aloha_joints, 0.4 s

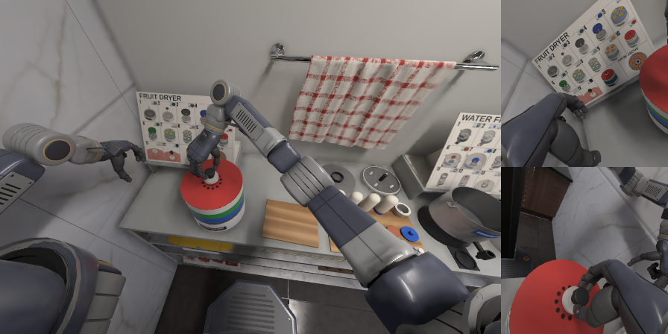R joints -25 76 -35 35 74 -105 -84, 446 172 1064, -1 0 -100, -76 65 0, 28, tips 15 26 124, 24 69 125, 7 70 125, -10 40 66, -21 39 60. L joints 97 85 -83 110 77 -62 19, 428 414 1073, 0 0 -100, -100 -7 0, 69, tips 15 -5 124, 24 -88 125, 6 -89 125, -10 -40 66, -21 -39 59. Torso joints 644. Base. Head 5 50. Camera 110 10 1501, 64 6 -77, 9 -100 0
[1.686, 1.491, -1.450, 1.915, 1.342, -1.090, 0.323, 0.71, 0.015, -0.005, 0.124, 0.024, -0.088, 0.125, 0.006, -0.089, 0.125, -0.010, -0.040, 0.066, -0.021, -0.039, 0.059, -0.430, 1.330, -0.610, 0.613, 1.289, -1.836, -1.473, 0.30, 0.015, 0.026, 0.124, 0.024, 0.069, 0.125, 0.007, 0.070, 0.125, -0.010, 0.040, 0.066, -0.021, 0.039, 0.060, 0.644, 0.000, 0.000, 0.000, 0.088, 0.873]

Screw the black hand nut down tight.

[1.685, 1.493, -1.447, 1.916, 1.344, -1.093, 0.324, 0.72, 0.015, -0.005, 0.124, 0.024, -0.089, 0.125, 0.006, -0.089, 0.125, -0.010, -0.040, 0.065, -0.021, -0.039, 0.059, -0.335, 1.211, -0.616, 0.901, 1.241, -1.706, -1.097, 0.13, 0.015, 0.033, 0.123, 0.024, 0.066, 0.124, 0.006, 0.067, 0.124, -0.010, 0.040, 0.061, -0.020, 0.039, 0.056, 0.643, 0.000, 0.000, 0.000, 0.090, 0.870]
